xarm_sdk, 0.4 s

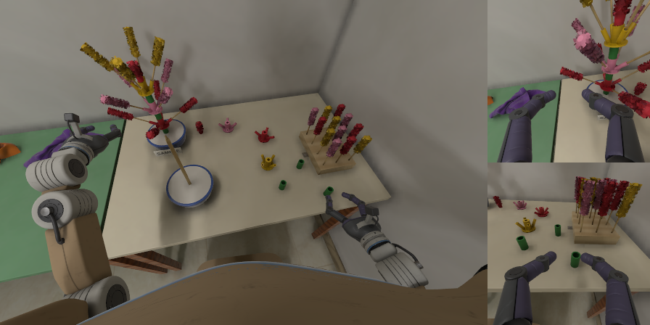R 296 -336 89, 93 5 -37, 6 -100 0, 38, tips 0 -28 146, 0 27 146. L 538 372 239, 92 16 -37, 11 -98 -15, 41, tips 0 29 146, 0 -28 147. Base. Head -7 55. Camera 88 -9 644, 56 -6 -82, -11 -99 0
right.set_servo_cartesian([296.1, -335.8, 88.9, 179.4, -68.0, 3.9])
right.set_gripper_position(258)
right.move_thumb(0.0, -27.8, 145.8)
right.move_index(0.0, 27.1, 146.2)
left.set_servo_cartesian([537.9, 372.3, 238.7, -158.4, -66.6, -13.7])
left.set_gripper_position(276)
left.move_thumb(0.0, 29.2, 146.0)
left.move_index(0.0, -28.4, 146.8)
base.move(0.0, 0.0, 0.0)
head.move(-6.6, 55.5)

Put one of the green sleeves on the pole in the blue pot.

right.set_servo_cartesian([294.0, -351.4, 78.5, 180.4, -66.0, -0.4])
right.set_gripper_position(263)
right.move_index(0.0, 27.8, 146.0)
left.set_servo_cartesian([538.0, 372.2, 238.7, -158.5, -66.7, -13.6])
left.set_gripper_position(277)
left.move_thumb(0.0, 28.8, 146.5)
left.move_index(0.0, -28.9, 147.0)
base.move(0.1, -0.1, 0.0)
